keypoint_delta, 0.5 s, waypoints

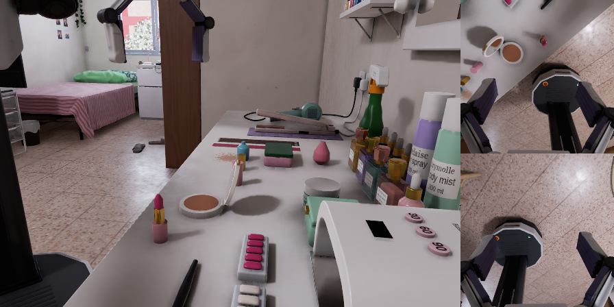R -478 15 108, 0 100 0, -80 0 -60, 96. L -82 16 408, 0 100 0, -80 0 -60, 96. Camera 253, 1 31 95, 100 -2 0

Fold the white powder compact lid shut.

R500500500 L529516522532498536462500461
